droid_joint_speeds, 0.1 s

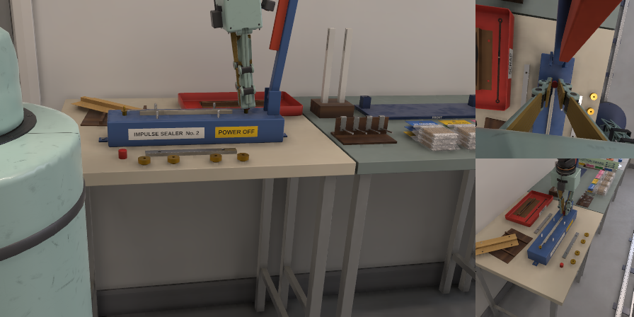R joints 34 46 107 -17 23 71, 652 -469 100, 0 -14 -99, -100 -1 0, 17. Torso joints 164. Base. Camera -530 -194 408, 91 -20 -36, -20 -98 4

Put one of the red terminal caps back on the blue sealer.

[0.00, 0.04, 0.00, -0.02, -0.03, 0.02, 0.95, -0.001, 0.000, 0.000, 0.00]
